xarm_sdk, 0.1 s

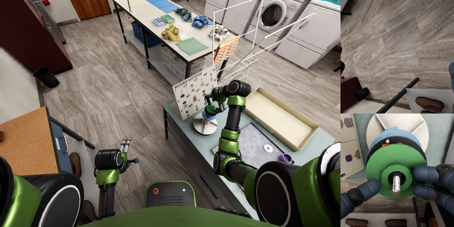R 563 -280 250, -1 3 -100, -79 -61 -1, 35, tips 0 -27 129, 12 26 131, -12 25 131. L 316 224 193, 64 -1 -77, -77 1 -64, 126, tips 0 75 145, 12 -74 147, -12 -74 147. Base. Camera 102 -2 915, 54 -2 -84, -3 -100 0
right.set_servo_cartesian([563.3, -280.2, 250.4, -179.4, 1.5, -52.1])
right.set_gripper_position(236)
right.move_thumb(0.0, -26.7, 129.4)
right.move_index(11.5, 25.6, 131.0)
right.move_middle(-11.5, 25.3, 130.7)
left.set_servo_cartesian([316.2, 224.4, 192.6, -140.3, 0.1, -90.6])
left.set_gripper_position(850)
left.move_thumb(0.0, 75.2, 145.4)
left.move_index(11.5, -74.1, 146.5)
left.move_middle(-11.5, -74.1, 146.5)
base.move(0.0, 0.0, 0.0)

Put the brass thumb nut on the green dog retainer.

right.set_servo_cartesian([563.3, -280.4, 267.6, -179.4, 1.6, -52.1])
right.set_gripper_position(238)
right.move_thumb(0.0, -27.0, 129.5)
right.move_index(11.5, 25.0, 130.9)
right.move_middle(-11.5, 25.3, 130.6)
left.set_servo_cartesian([316.5, 224.5, 192.5, -140.3, 0.1, -90.6])
base.move(-0.1, 0.0, 0.0)
